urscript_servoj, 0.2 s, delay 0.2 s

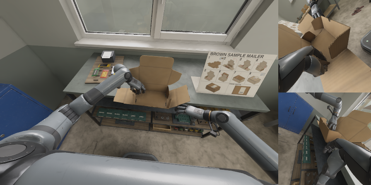R joints -24 60 -3 125 91 -44 -51, 405 -259 854, 15 23 -96, 52 81 27, 96, tips 18 -25 117, 27 80 123, 6 100 124, -21 140 103. L joints 35 34 -37 97 66 -76 -50, 563 74 884, 15 11 -98, 5 99 12, 21, tips 18 -47 119, 25 -62 122, 6 -108 124, -17 -92 121. Torso joints 696. Base. Head 5 52. Camera 123 6 1444, 61 5 -79, 9 -100 0
servoj([-0.4123, 1.0440, -0.0516, 2.1854, 1.5869, -0.7652, -0.8988]) # right
rq_move(0) # right
set_thumb([0.018, -0.025, 0.117]) # right
set_index([0.027, 0.080, 0.123]) # right
set_middle([0.006, 0.100, 0.124]) # right
set_ring([-0.021, 0.140, 0.103]) # right
servoj([0.6111, 0.5859, -0.6541, 1.6970, 1.1492, -1.3271, -0.8662]) # left
rq_move(200) # left
set_thumb([0.018, -0.047, 0.119]) # left
set_index([0.025, -0.062, 0.122]) # left
set_middle([0.006, -0.108, 0.124]) # left
set_ring([-0.017, -0.092, 0.121]) # left
set_torso([0.696])
set_base([0.000, 0.000, 0.0000])
set_head([0.0885, 0.9071])

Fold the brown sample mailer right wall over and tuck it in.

servoj([-0.2621, 1.0199, -0.1165, 2.1717, 1.5424, -0.7584, -0.7681]) # right
rq_move(1) # right
set_thumb([0.018, -0.026, 0.116]) # right
set_index([0.027, 0.086, 0.124]) # right
set_ring([-0.021, 0.144, 0.097]) # right
servoj([0.6238, 0.5785, -0.6838, 1.6674, 1.1335, -1.3443, -0.8663]) # left
rq_move(240) # left
set_thumb([0.020, -0.059, 0.114]) # left
set_index([0.024, -0.050, 0.118]) # left
set_middle([0.006, -0.102, 0.126]) # left
set_base([0.000, 0.000, 0.0002])
